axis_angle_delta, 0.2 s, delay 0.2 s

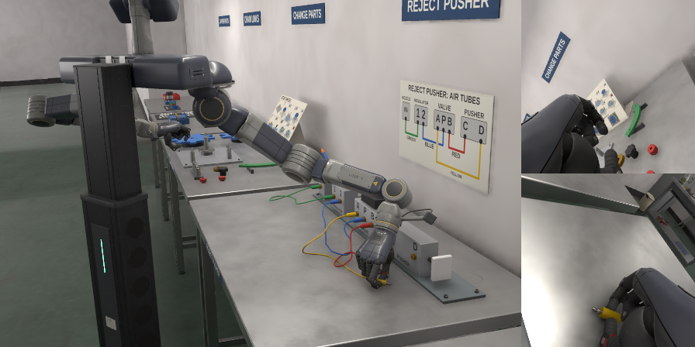R 134 -690 -5, 0 -1 -100, -100 3 0, 0, tips 14 37 104, 19 57 107, 6 45 63, -10 42 56, -22 42 51. L 451 321 192, 61 0 -79, -75 31 -58, 11, tips 17 -29 106, 17 -65 107, 6 -43 74, -10 -40 66, -22 -39 60. Base. Camera -1034 -1298 631, 74 62 -25, 63 -77 -4

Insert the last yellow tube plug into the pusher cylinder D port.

right position: -0.1 0.1 1.4; rotation: 0.52 -0.58 0.63 1.5; thumb: 0.7 2.4 -1.5; index: 0.5 -2.2 -1.5; middle: 0.0 -0.1 0.1; ring: -0.1 0.0 -0.1; little: 0.0 0.0 0.0
left position: 0.0 -0.1 0.0; thumb: 0.0 0.0 0.0; index: 0.0 0.0 0.0; middle: 0.0 0.1 0.0; ring: 0.0 0.0 0.0; little: 0.0 0.0 0.0
base: 0.0 0.0 0.0
